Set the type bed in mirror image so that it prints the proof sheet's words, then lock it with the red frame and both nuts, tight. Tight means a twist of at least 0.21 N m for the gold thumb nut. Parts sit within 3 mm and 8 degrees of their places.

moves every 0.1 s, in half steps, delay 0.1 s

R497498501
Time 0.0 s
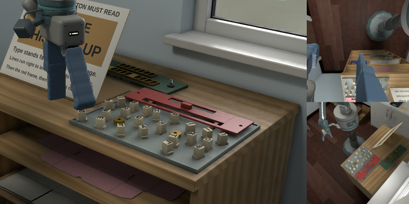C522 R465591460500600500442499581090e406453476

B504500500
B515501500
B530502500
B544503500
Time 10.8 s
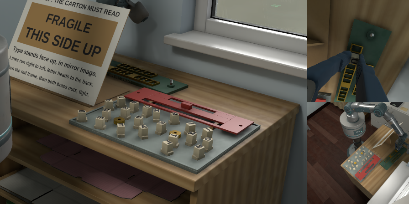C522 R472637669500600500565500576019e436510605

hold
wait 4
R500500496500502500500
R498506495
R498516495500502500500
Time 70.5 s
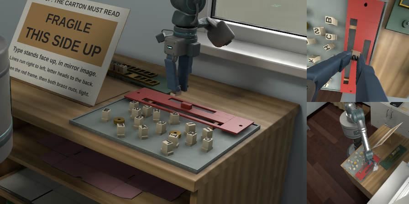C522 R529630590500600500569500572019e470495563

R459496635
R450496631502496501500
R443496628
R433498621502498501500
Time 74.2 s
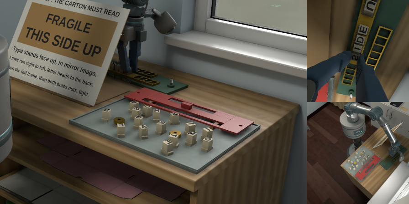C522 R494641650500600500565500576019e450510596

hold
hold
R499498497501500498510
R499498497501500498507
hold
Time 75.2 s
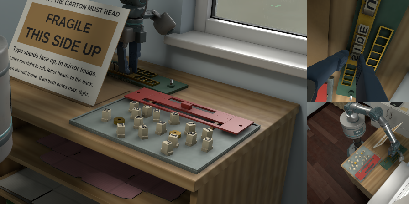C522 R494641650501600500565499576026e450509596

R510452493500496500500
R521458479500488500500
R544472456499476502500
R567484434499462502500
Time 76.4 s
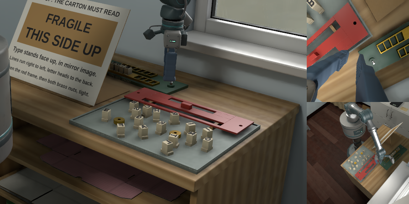C522 R525633607500600501488499599026e469498569

R496498367498434499500
R480496368498434499500
R457498376497434501500
R434498387497432501500
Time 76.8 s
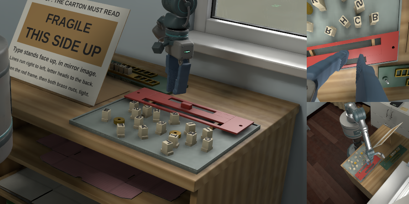C522 R523632581500600501445499584026e471489555

R410500412497434501500
R392502443499440502500
R398508474499452502500
R421514495497468501500
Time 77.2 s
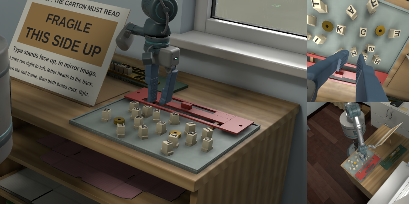C522 R505633565500600501415499552026e467481550

R452514505497484501500
R476506505499494502500
hold
hold
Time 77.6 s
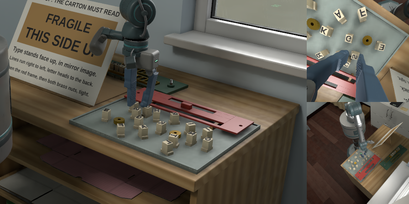C522 R497635565499600500409499542026e466481552

hold
hold
hold
R497498501
R497500503
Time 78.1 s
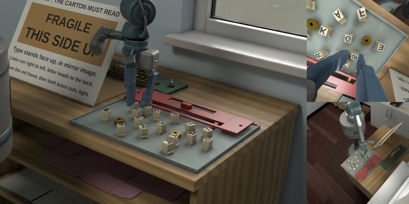C522 R497635565499600500410499543026e467481552

hold
hold
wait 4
R496502498500498500500
R495508498
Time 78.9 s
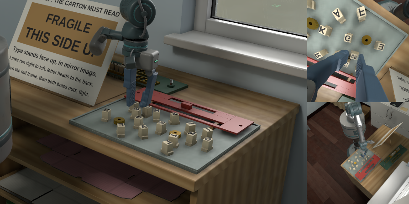C522 R497636565499600500409499542026e467481552

R495520496
R497528497
R501526498
R500516500
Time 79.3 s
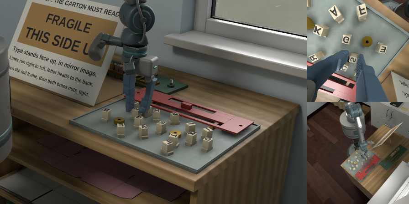C522 R497641565499600500409499542026e469485553

hold
R496500500501498498500
hold
R498498499
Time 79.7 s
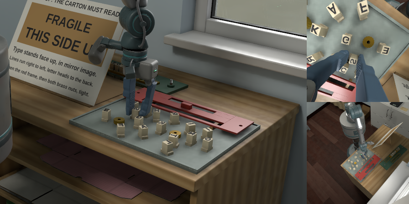C522 R496642565499600500409499541026e470486553

hold
R498496499500500500489
hold
hold
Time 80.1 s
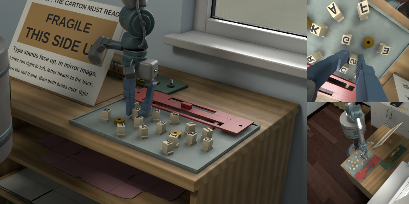C522 R497642565499600500409499541021e470486553

hold
hold
hold
R498492499500500500495
R498480499
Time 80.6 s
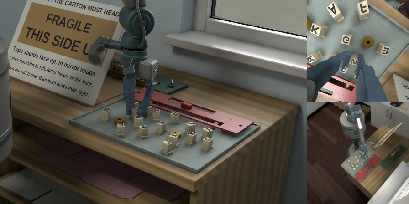C522 R497642565499600500409499541019e470486553

R498466499
R497454501
R509452500500506500500
R529458500500516500500
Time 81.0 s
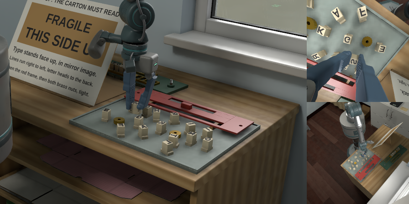C522 R497635565500600501409499541019e466480551

R558470506500534500500
R591484521500556500500
R605492549498574499500
R595496582498580499500
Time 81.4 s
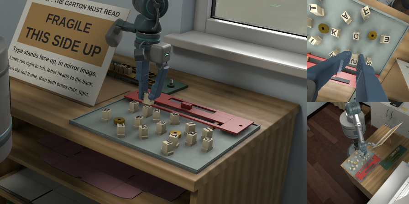C522 R513630569499600500430499571019e469483551

R571496611499580497500
R548498629502576496500
R527496637502572496500
R506496639503570497500
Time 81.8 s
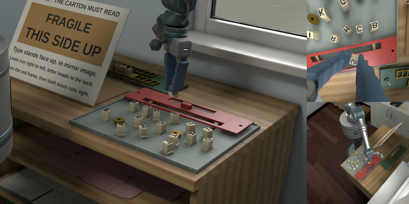C522 R525630589499600499470500595019e470494563

R485496640503568497500
R467498637503568497500
R450498631501566498500
R432498623501564498500
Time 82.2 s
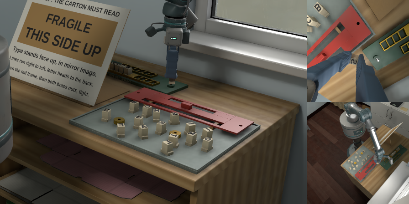C522 R522630617500600500518500598019e464501577

R419498613503560499500
R409500600503556499500
R418506580502546501500
R437514557502532501500
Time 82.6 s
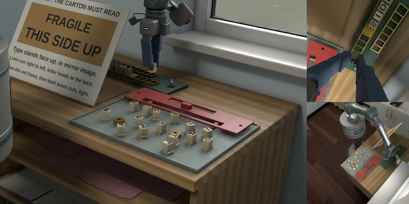C522 R506630639500600500556500583019e455502588

R464522532502518501500
R484528512502508501500
R497528501
R500522496
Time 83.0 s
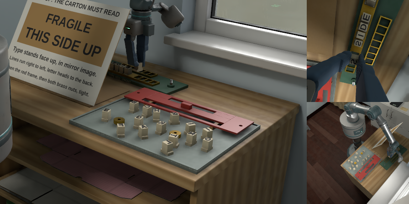C522 R500636645500600500566500576019e453507592

R502510496
hold
R499498497
hold
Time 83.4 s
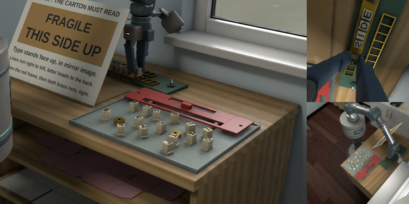C522 R500638645500600501565500576019e453508592

hold
hold
hold
R501496494
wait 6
R501500498
R500502500
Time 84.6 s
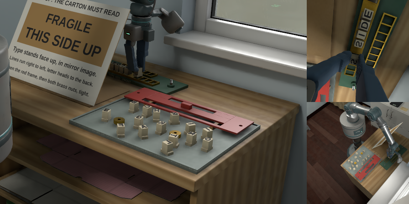C522 R500638645500600501565500576019e454508592

R500508500
R499512497
R499512497
R499506497
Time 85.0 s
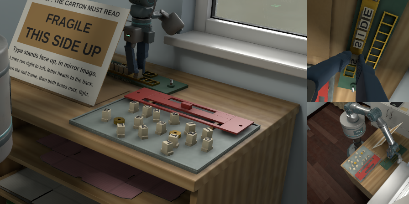C522 R500641645500600500565500576019e454510593

hold
hold
R499500497500500500510
R499500497500500500507
hold
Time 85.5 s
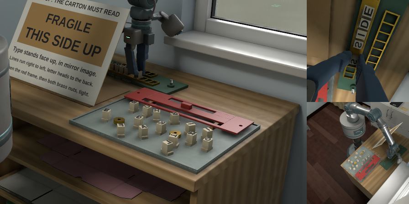C522 R500641645500600501565499576019e454510593

hold
R499484497
R501460498
R508448493500498500500
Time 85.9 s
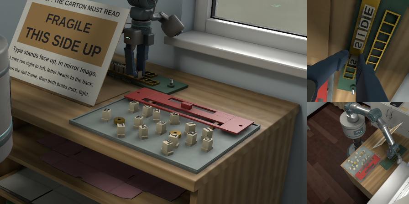C522 R500639645500600500565500576026e454508592

R519456478500492500500
R539474452500482500500
R561486427500472500500
R572494403500464500500
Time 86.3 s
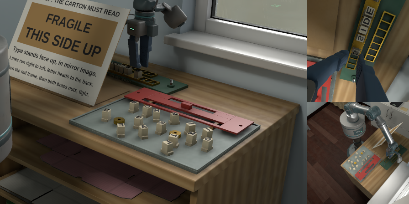C522 R506633639500600501559499581026e457503587

R573496390500460500500
R567494383500458500500
R562496381498458499500
R556498376498458499500
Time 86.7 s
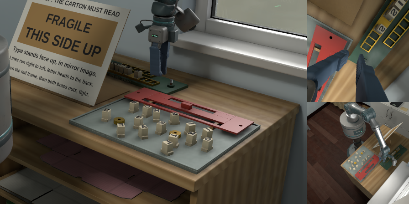C522 R520632618500600501534499594026e466500574

R550498373498458499500
R546498372500458500500
R540498371499458502500
R539498373498458499500
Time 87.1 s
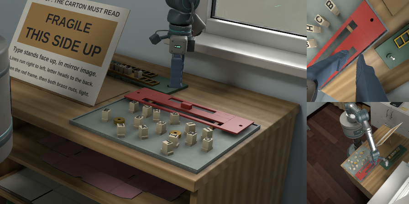C522 R530632593500600501505499600026e473497560

R537496372498458499500
R536496371498458499500
R535498369497458501500
R535500373497458501500
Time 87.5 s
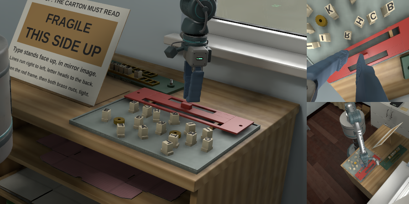C522 R538632567500600501476499597026e478495545

R533502377498460499500
R529506397498466499500
R519512423498476499500
R510512458498486499500
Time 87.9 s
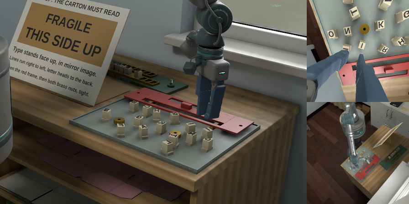C522 R544634544500600501451499587026e482498533

R501504483498494499500
R497498497
hold
hold
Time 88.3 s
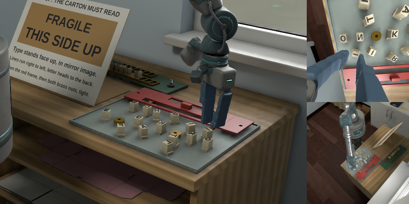C522 R545635540500600500447499585026e483498532

hold
hold
R496498505
hold
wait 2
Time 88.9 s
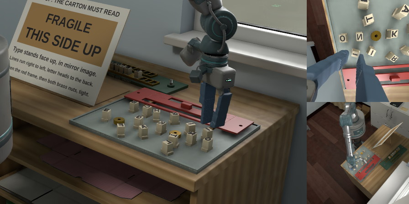C522 R545635541500600500448500585026e482499532

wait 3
R498500504
R500508504
R500520504
R497530501
R498526499
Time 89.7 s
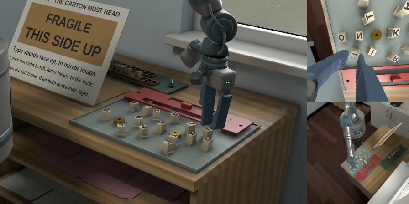C522 R546638541499600500448499585026e484502533

R498516499
hold
hold
hold
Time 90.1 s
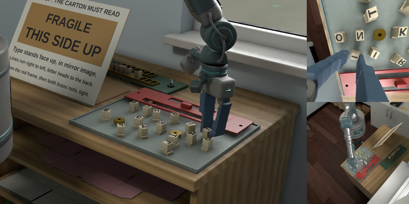C522 R546642541500600500448500585026e485504533

R498498499500500500489
hold
hold
hold
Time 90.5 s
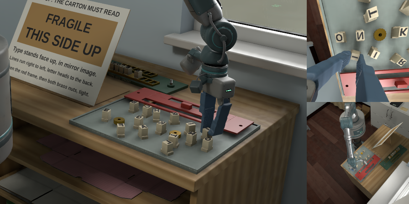C522 R546642541499600500448499585019e485504533

hold
R496496500500500500495
R496490500
R497478501
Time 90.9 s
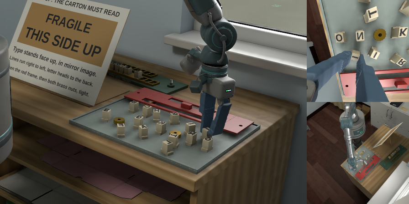C522 R545642541499600500448499585019e484503533

R497464501
R497452501
R493450510500504500500
R490456528500510500500
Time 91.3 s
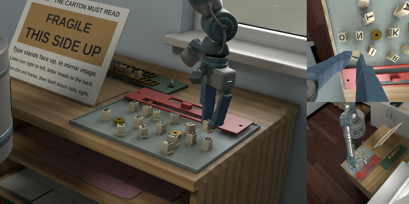C522 R545634541500600501448499586019e482498532

R479468561500522500500
R472482597500534500500
R463492622500542500500
R460496633500546500500
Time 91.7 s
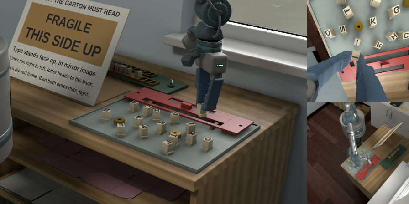C522 R540630562499600500471500596019e478494543

R459496635503546499500
R457496634503548499500
R456496632503548499500
R456498634502548501500
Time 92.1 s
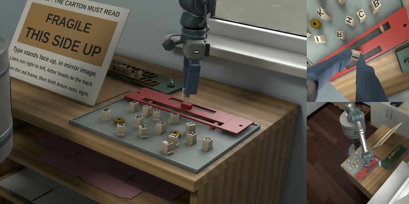C522 R532630588500600500505500600019e473495558

R454498633502546501500
R449498633501546498500
R445496629501546498500
R437496625503546499500
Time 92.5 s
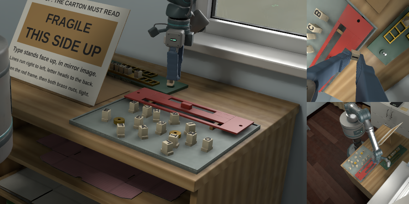C522 R522630615500600500537500593019e466499573

R432498618503546499500
R428500612502544501500
R433506595502538501500
R448514567502528501500
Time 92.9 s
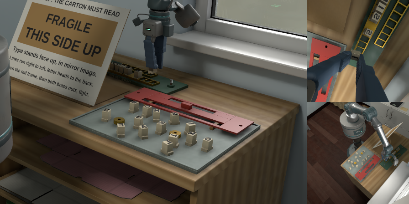C522 R509631636500600500562500579019e458502585

R468522536503516499500
R485528513
R496528500500502500500
R499522497
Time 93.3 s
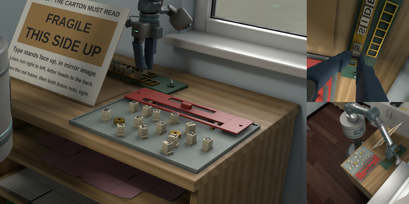C522 R506637640500600500566500576019e457506589

R501510498
hold
hold
hold
hold
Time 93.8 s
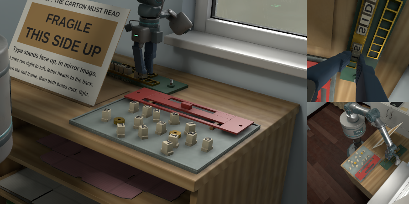C522 R506638640500600500565500576019e457508589

hold
R501498494
hold
hold
R499496497
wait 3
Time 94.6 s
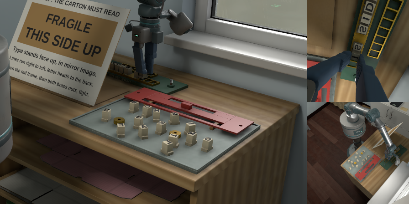C522 R507638639500600500565500576019e457508589

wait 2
R498500499
R496502498
R496508498500502500500
R499512497
R499512497
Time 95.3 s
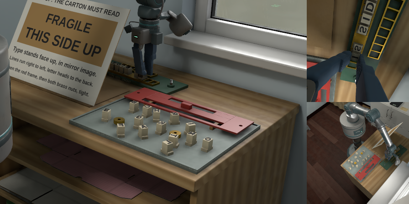C522 R506640639500600500566500575019e457509589

R499508497
hold
hold
R499498497500500500510
R499498497500500500507
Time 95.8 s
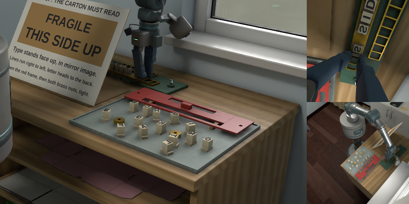C522 R506641639500600500566500575019e458510589

hold
hold
R499494497
R500476500
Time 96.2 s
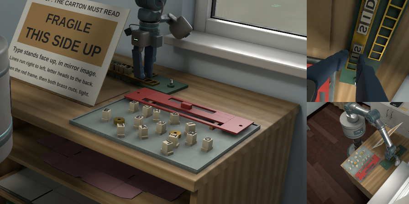C522 R506641639500600500566500575026e458510589

R503456497
R512452483502496501500
R522464461500494500500
R540480430500488500500
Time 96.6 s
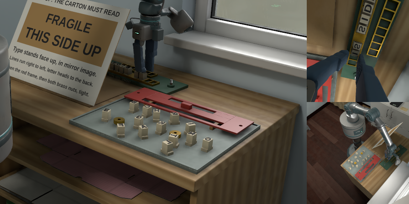C522 R508634638500600500565500576026e458504586

R555490402500482500500
R558496381500476500500
R548496373500472500500
R529498366500468500500
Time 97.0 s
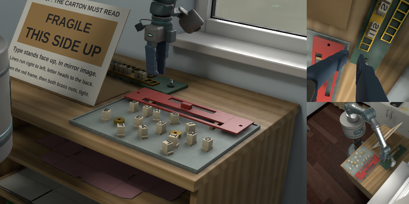C522 R519633615500600501552499586026e465499575

R513498363500462500500
R496498362498458499500
R484498364498456499500
R476500367497458501500
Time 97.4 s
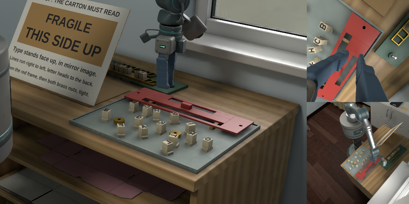C522 R520633588501600501526498597026e469490561

R474504377497460501500
R479510405497468501500
R485514436497478501500
R492510470497488501500
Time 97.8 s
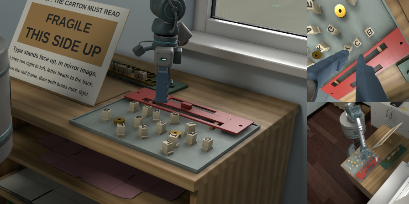C522 R516635568500600501503499600026e471487551

hold
hold
R497498501
hold
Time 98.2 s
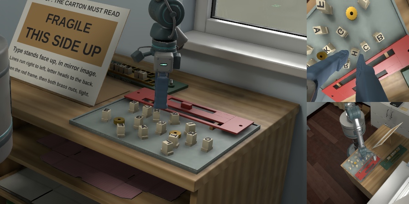C522 R515635566500600500501500600026e472487550

hold
R497498503
hold
hold
hold
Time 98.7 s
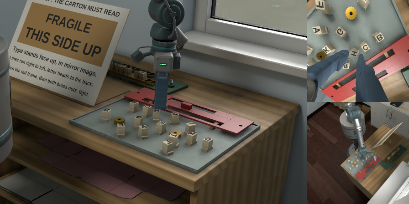C522 R515635567500600500501500600026e472487550

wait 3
R499502497500502500500
R497510497500504500500
R497522497501504498500
R497528497
R499524497
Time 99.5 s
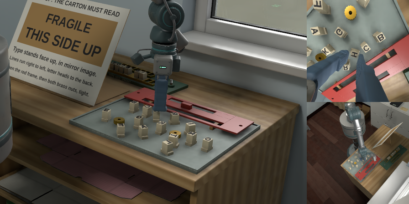C522 R515640566500600500503500600026e473490551

R499516497500500500500
hold
hold
hold
